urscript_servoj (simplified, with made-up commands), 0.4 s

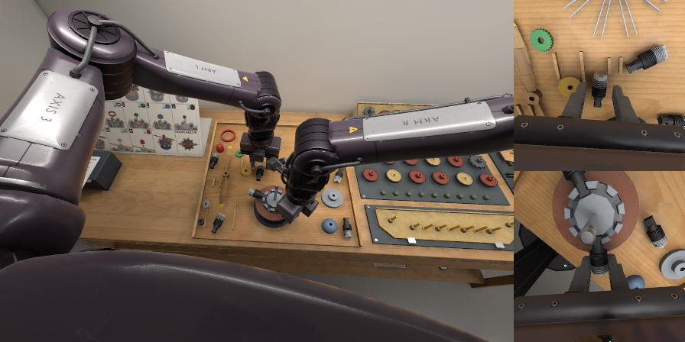R joints 98 15 -116 112 -65 -1 -56, 361 -27 82, 0 0 -100, 87 -49 -1, 23. L joints 96 18 -122 83 -60 9 -22, 515 95 53, 0 -1 -100, 4 -100 1, 37. Torso joints 775. Base. Head 13 58. Camera 124 16 651, 52 12 -85, 23 -97 0
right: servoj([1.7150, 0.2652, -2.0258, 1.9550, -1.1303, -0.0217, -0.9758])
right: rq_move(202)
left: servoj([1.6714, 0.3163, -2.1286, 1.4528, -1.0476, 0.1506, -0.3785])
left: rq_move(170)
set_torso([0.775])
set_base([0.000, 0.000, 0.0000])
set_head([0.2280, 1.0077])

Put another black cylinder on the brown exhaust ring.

right: servoj([1.7049, 0.2622, -2.0335, 1.9477, -1.1224, -0.0325, -0.9806])
right: rq_move(234)
left: servoj([1.6277, 0.3001, -2.1451, 1.4178, -1.0166, 0.1323, -0.4017])
set_base([0.000, 0.000, -0.0001])
